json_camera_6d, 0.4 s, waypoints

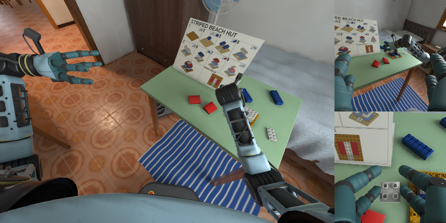R 308 -87 621, 45 -13 88, 80 49 -34, 24, tips 19 -20 131, 19 20 131, -19 22 132, -19 -22 132. L -233 -140 383, 98 -6 20, 19 66 -73, 112, tips 19 66 131, 19 -66 131, -19 -66 131, -19 66 131. Base. Camera 1260, 0 -58 -81
{"right": {"position": [0.308, -0.087, 0.621], "rotation": [0.389, -0.861, -0.328, 0.803, 0.491, -0.338], "gripper": 0.024, "thumb": [0.019, -0.020, 0.131], "index": [0.019, 0.020, 0.131], "middle": [-0.019, 0.022, 0.132], "ring": [-0.019, -0.022, 0.132]}, "left": {"position": [-0.233, -0.140, 0.383], "rotation": [0.087, -0.749, -0.657, 0.195, 0.660, -0.726], "gripper": 0.112, "thumb": [0.019, 0.066, 0.131], "index": [0.019, -0.066, 0.131], "middle": [-0.019, -0.066, 0.131], "ring": [-0.019, 0.066, 0.131]}, "base": [0.000, 0.000, 0.000]}

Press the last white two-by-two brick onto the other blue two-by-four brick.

{"right": {"position": [0.351, -0.035, 0.587], "rotation": [0.439, -0.827, -0.350, 0.729, 0.556, -0.398], "gripper": 0.024, "thumb": [0.019, -0.020, 0.131], "index": [0.019, 0.020, 0.131], "middle": [-0.019, 0.015, 0.130], "ring": [-0.019, -0.014, 0.130]}, "left": {"position": [-0.233, -0.140, 0.383], "rotation": [0.089, -0.749, -0.657, 0.196, 0.659, -0.726], "gripper": 0.112, "thumb": [0.019, 0.066, 0.131], "index": [0.019, -0.066, 0.131], "middle": [-0.019, -0.066, 0.131], "ring": [-0.019, 0.066, 0.131]}, "base": [0.000, 0.000, 0.000]}
